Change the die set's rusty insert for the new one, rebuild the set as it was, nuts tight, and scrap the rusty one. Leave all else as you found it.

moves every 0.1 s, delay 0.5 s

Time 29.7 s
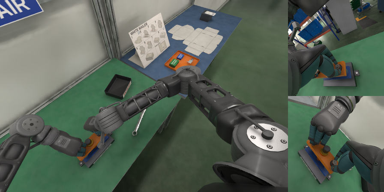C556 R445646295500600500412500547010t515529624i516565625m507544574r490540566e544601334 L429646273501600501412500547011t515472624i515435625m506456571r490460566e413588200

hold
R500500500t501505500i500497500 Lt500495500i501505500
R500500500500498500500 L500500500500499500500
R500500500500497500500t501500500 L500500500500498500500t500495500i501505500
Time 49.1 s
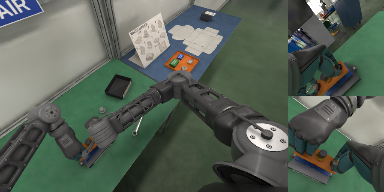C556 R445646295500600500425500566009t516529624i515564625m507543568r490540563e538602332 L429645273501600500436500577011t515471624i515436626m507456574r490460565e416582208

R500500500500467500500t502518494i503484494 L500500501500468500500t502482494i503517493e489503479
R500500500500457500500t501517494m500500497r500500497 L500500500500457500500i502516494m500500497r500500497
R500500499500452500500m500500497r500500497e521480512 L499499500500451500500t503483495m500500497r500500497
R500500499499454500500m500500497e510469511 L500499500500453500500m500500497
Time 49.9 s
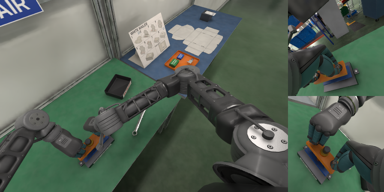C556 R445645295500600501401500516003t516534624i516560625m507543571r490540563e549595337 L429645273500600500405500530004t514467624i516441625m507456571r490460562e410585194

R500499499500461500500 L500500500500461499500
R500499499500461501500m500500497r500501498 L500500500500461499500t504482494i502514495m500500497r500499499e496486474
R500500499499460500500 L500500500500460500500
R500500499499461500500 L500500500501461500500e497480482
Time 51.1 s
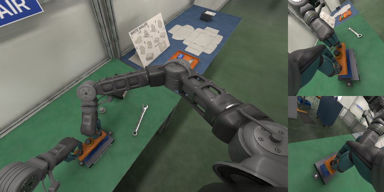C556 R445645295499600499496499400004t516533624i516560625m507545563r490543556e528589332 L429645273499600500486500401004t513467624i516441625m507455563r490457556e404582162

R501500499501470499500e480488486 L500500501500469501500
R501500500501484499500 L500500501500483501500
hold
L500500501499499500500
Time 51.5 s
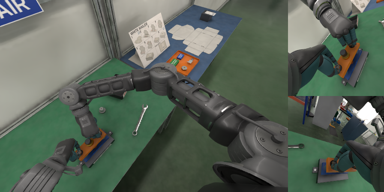C556 R445645295499600499557500418004t516533624i516560625m507545563r490543556e513588323 L429645273501600500550500413004t514467624i516441625m507455563r490457556e407595167

hold
R501500499500500500500
R501500499500501500500t499512496i501490497 L500500501499501500500t504487496i501510497
R501500500500505500500t500504499i500497499 L500500501499505500500t501496499i500503499
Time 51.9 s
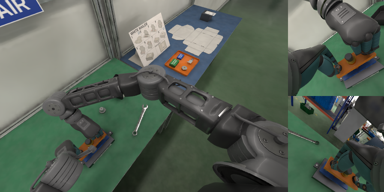C556 R445645295500600499583500444004t517533624i516560625m507545563r490543556e507584320 L429645273500600501578501437004t514467624i516441625m507455563r490457556e408598174

R501500500501512500500t500499500i500501500 L500500501499512500500t500501500i500499500
R500500499501524500500t500497500i500503500e514502511 L500500501499525499500t500503500i500497500
R500500499500536500500 L500501501499536499500t501503500i500497500
R500500501500545500500 L499501500500545500500
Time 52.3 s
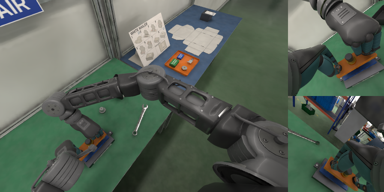C556 R445645295500600499582500443004t517533624i516560625m507545563r490543556e508585320 L429645273500600500578500437004t514467624i516441625m507455563r490457556e408598174

R501501501500548499500i500499500e537505525 L500501499500549500500t500501500e494478478
R501500501500546499500i500499500 L500500499500546499500
R500499500500541500500t501502500 L499500500500541499500m500500502r500501502
R500500500500539501500e534500516 L499500500500539499500i499499500m500499504r500501505
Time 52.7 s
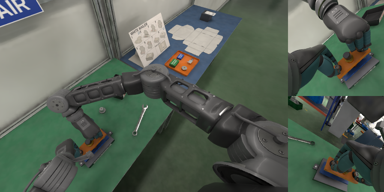C556 R445645294500600500560500420009t516530625i516563625m507545563r490543556e513586324 L429645273500600499553500415009t514471624i516438625m507455563r490457556e407595167

R501501500500538500500t500499500m500499502r500499502 L500500500500539500500t501500500m500501505r500501506
R501500500500538500500 L500500501500539500500i500499500m499502508r500501506
R500500500500538500500e529492511 L501500500500539500500r500501505
R500500500500539500500 L501500500500540499500m499499504r500501504
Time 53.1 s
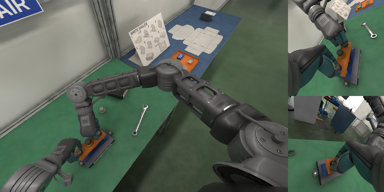C556 R445645295500600501498501400009t517530625i516562625m507545563r490543556e528587333 L429645273500600500490500400011t514472624i516437625m507455563r490457556e405587161

R500500500500540500500i500501500m500500501 L500500500500541500500m500500502
R500500500500539500500 L500500500500540500500m500500502
R500500500499538501500e514506502 L500500500500538500500e505499533
R499500500500538501500t499500500m500500502r500499503e511524497 L500500500500538500500
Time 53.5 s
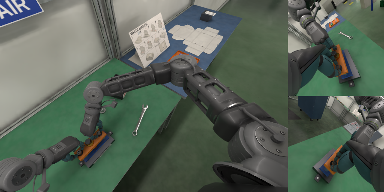C556 R445645295500600501446501416010t517529625i516562625m507544564r490542558e541586338 L429645273499600500439500421011t515472624i515435625m506457571r490459563e405588167

R500500500500541500500i499501500m500498504r500499505e507538492 L500500500500541500500
R500500502500546500500m500498505r500499505e499537489 L500500500500546500500e512493543
R500500503500550500500t499500500r500499505 L500500500500550501500
R499499502501553500500m499500502 L499500500500552501500e516489543
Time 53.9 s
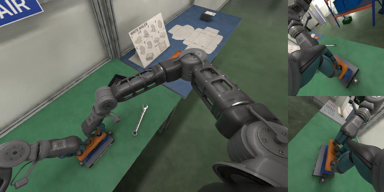C556 R445645295500600500409500458010t517529625i516563625m507544565r490542558e548583340 L429645273500600501406500467011t515472624i515435625m506457573r490460566e407590179

R499500501501548500500m499500502 L499501500499546501500
R499500499501537500500 L499500500500536501500e511489525
R500500500501522500500m500500502 L500500500500522500500
R500500500501510500500m500501502 L500500500500509500500
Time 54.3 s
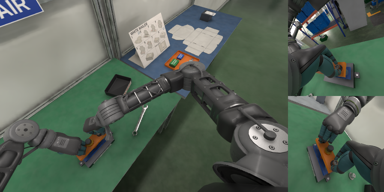C556 R445646295500600500402501520010t516529625i515565625m507542570r490541564e548598336 L429645273501600501405500531011t515472624i515435625m506457574r490460566e411588196

Rr500500501
L500500500500500501500
Rm500501502
Rt500502500i500501501 Lt500499500i500501500
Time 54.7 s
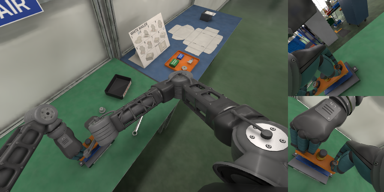C556 R445645295500600500426500568010t515529625i515565625m506542572r490540565e538603331 L429645273501600501434500575011t515472624i515435625m506457574r490460566e416584207

R500500500500499500500t500506500i500497501 Lt500495500i500505500
R500500500500498500500i500496500 L500500500500498500500
R500500500500496500500t500505500i501493500 L500500500500496500500t500495500i500505500
R500500500500493500500t500500499i501493500 L500500500500493500500t500499500i500502500
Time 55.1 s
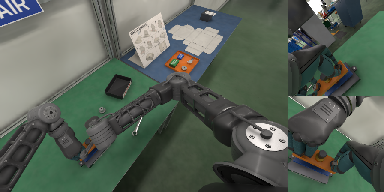C556 R445645295500600501428499570010t515529625i515565625m506543573r490540566e537604331 L429645273500600500435500576011t515472624i515435625m506457574r490460566e416583207

R500500500500484500500t500503499i500498499 L500500500500484500500t500493498i501508498m500500499r500500499e495501492
R500500500500472499500t500510497i501492497m500500498r500500498 L500500500500472500500t501487496i502514495m500500497r500500497
R500500500500461499500t501517495i502487494m500500497r500500497 L500500500500460500500t502483494i503518493
R500500500499454500500t501519494i503483494e526482513 L500500500500452500500m500500497r500500497e483505462
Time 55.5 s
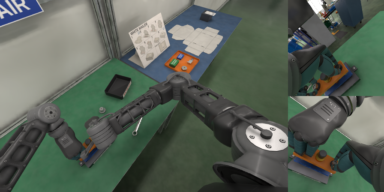C556 R445645295500600501426499567006t515532625i515562626m506544575r490540566e538603331 L429645273500600500433500574006t515468625i515438626m506457574r490460566e416584207

R500500499499452501500m500500497r500500497 L500499500501450500500t503482494i503517494m500500497r500500497
R500500499499453501500m500500497r500500497e509470511 L500499500501452500500m500500497
R500500499499456500500i503483494m500500497e497461510 L500499500500455499500m500500497r500500497
R499499500499459500500m500500497r500500497 L500499500500458499500
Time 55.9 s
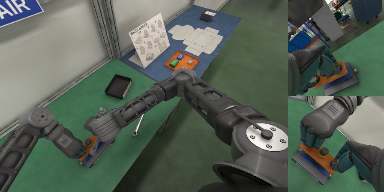C556 R445646295501600501407501536004t516533624i515560625m506544573r490540565e545600335 L429645273500600500410500545003t514467624i516440625m506456572r490460563e412586200

R499499499499462500500 L500499500501460500500m500500497r500499497e493494465
R500500499499462500500t502518494m500500497r500501497 L500500500501460500500
R500500499500460500500 L500500500500459500500
R500500499500459500500i502484494m500500497r500501498 L500500500500458500500t504482494m500500497r500499499
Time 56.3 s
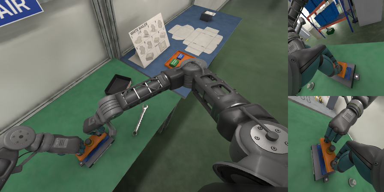C556 R445645295500600501405500470003t514534624i516560625m506544570r490540561e550587340 L429645273499600500403500476004t514467624i516441625m506456568r490460560e406586182

R500499499499461500500e473505491 L500500500501460499500e497485481
R500499499499464500500m500500497r500501498 L500500500501463499500e499494485
R500500499500464500500 L501500500500463500500t505482494m500499499r500499499e503516490
R501500499500462500500 L501500500500460500500e507534493
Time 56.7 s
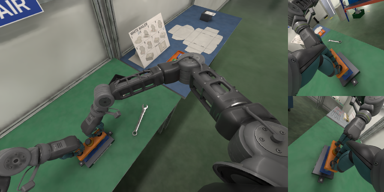C556 R445645295500600501435500424003t515533625i516560625m507544566r490541558e544587339 L429645273499600500432499426004t514467624i516441625m506456565r490459557e404584169

R501500499500460500500 L500500500500458500500e509539498
R501500499500456500500 L500500500500454500500
R500500499501453499500e460490477 L500500500500450500500
R500500499501457499500 L500500500500454500500
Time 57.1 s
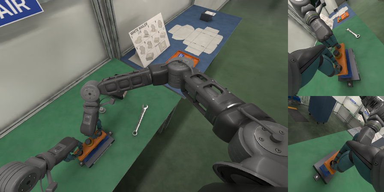C556 R445645295500600500483500401004t516533625i516560625m507544563r490542556e533589335 L429645273499600500481500402004t514467624i516441625m506456563r490458556e404583162

R501499500501466499500 L500499501500464500500
R501500500500479500500 L500499501500478500500
R501500500501490500500
hold
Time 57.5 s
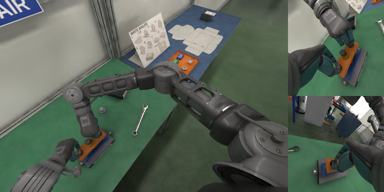C556 R445645295499600499543500410004t516533625i516560625m507544563r490542556e518587327 L428645273500600500545500411004t514467624i516441625m506455562r490457556e407596165

L500500501
Rt500516495i503485495m500501500r500501500 Lt505483495i502514495
R500500500500504499500t500507498i501493498 L500500501499503500500t503492498i501506498
R500500500500509499500t500499500i500501500m500499500r500499500 L500500501499508500500t500501500i500499500
